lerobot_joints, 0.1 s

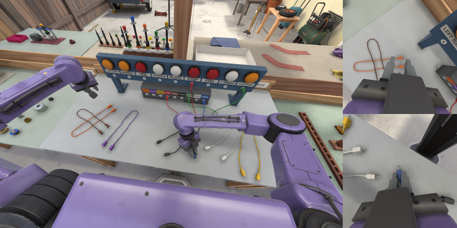R joints 78 24 79 111 -40 -124 -89, 292 -83 23, -38 -34 -86, -66 75 0, 12. L joints 142 84 41 111 -83 -94 95, 516 485 191, 39 32 -87, 64 -77 0, 30. Torso joints 740. Base. Head 7 56. Camera 121 9 624, 55 7 -83, 12 -99 0
{"right_j1.pos": 78.3, "right_j2.pos": 24.5, "right_j3.pos": 78.7, "right_j4.pos": 111.2, "right_j5.pos": -40.1, "right_j6.pos": -124.3, "right_j7.pos": -89.1, "right_grip.pos": 13, "left_j1.pos": 141.9, "left_j2.pos": 83.6, "left_j3.pos": 41.3, "left_j4.pos": 110.6, "left_j5.pos": -83.5, "left_j6.pos": -93.8, "left_j7.pos": 95.2, "left_grip.pos": 32, "t1.pos": 740.4, "forward.pos": 0.0, "left.pos": 0.0, "turn_left.pos": 0.0, "pan.pos": 7.1, "tilt.pos": 56.1}

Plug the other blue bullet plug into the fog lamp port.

{"right_j1.pos": 81.1, "right_j2.pos": 28.0, "right_j3.pos": 79.6, "right_j4.pos": 112.4, "right_j5.pos": -36.8, "right_j6.pos": -120.6, "right_j7.pos": -84.2, "right_grip.pos": 0, "left_j1.pos": 141.9, "left_j2.pos": 83.6, "left_j3.pos": 41.3, "left_j4.pos": 110.6, "left_j5.pos": -83.5, "left_j6.pos": -93.8, "left_j7.pos": 95.3, "left_grip.pos": 32, "t1.pos": 740.4, "forward.pos": 0.1, "left.pos": 0.0, "turn_left.pos": 0.0, "pan.pos": 7.1, "tilt.pos": 56.1}
